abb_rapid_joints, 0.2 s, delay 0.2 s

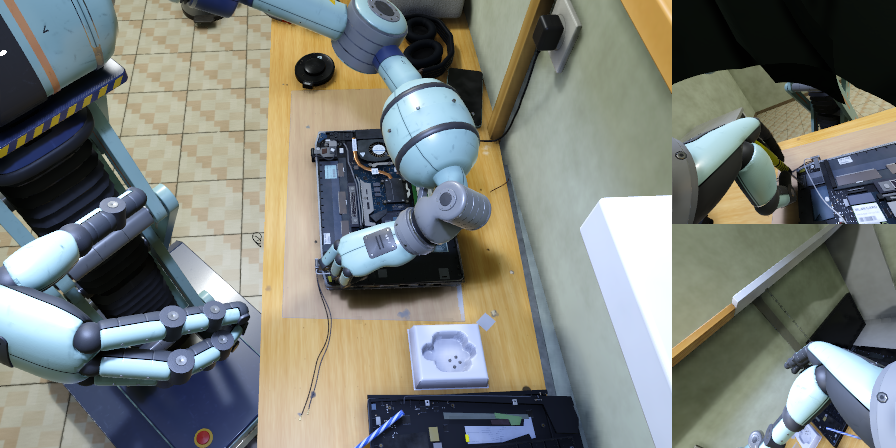R joints 63 36 -30 127 -118 72 -74, 506 -37 492, 7 94 -32, 99 -10 -8, 96, tips 15 -12 123, 21 106 124, 4 106 125, -13 107 122. L joints 54 44 -63 82 109 -94 -84, 454 217 75, -21 -1 -98, 49 86 -12, 6, tips 18 -32 107, 18 -62 108, 6 -43 74, -10 -41 66. Torso joints 488. Camera 707 -103 814, -36 41 -84, 74 67 1
T_ROB_R: MoveAbsJ [62.8,36.1,-29.7,126.6,-118.2,71.7,-74.0], vmax, fine, tool0;
T_ROB_R: g_MoveTo 96.0;
T_ROB_R: Set_thumb [14.9,-12.0,123.1];
T_ROB_R: Set_index [21.1,105.6,124.2];
T_ROB_R: Set_middle [3.9,106.3,125.3];
T_ROB_R: Set_ring [-12.5,106.7,121.6];
T_ROB_L: MoveAbsJ [54.4,44.1,-62.7,82.3,109.4,-93.8,-83.9], vmax, fine, tool0;
T_ROB_L: g_MoveTo 5.8;
T_ROB_L: Set_thumb [17.6,-31.7,107.0];
T_ROB_L: Set_index [17.8,-61.9,108.0];
T_ROB_L: Set_middle [6.5,-43.2,74.0];
T_ROB_L: Set_ring [-10.3,-40.6,65.6];
Set_torso [488.3];

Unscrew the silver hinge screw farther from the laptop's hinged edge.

T_ROB_L: MoveAbsJ [54.4,44.0,-62.7,82.4,109.3,-93.8,-83.8], vmax, fine, tool0;
T_ROB_L: g_MoveTo 1.9;
T_ROB_L: Set_thumb [17.5,-31.8,106.9];
T_ROB_L: Set_index [18.5,-53.4,108.2];
T_ROB_L: Set_middle [6.5,-43.4,74.2];
T_ROB_L: Set_ring [-10.3,-40.7,65.1];
